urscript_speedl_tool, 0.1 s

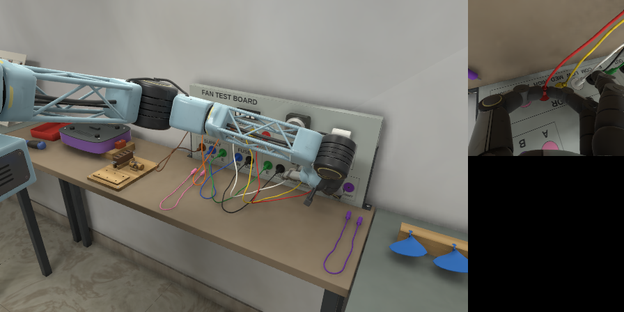R 263 537 877, 9 70 71, -83 -34 44, 4, tips 0 -17 158, 30 94 176, 0 11 162, -30 93 176. Camera 601, 1 45 89, 100 -2 0

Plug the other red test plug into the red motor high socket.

speedl(in_tool([-0.008, -0.004, 0.008, -0.07, -0.02, -0.10]), a=5)
rq_move(255)
set_thumb([0.000, 0.000, 0.000])
set_index([0.000, 0.000, 0.000])
set_middle([0.000, 0.000, 0.000])
set_ring([0.000, 0.000, 0.000])
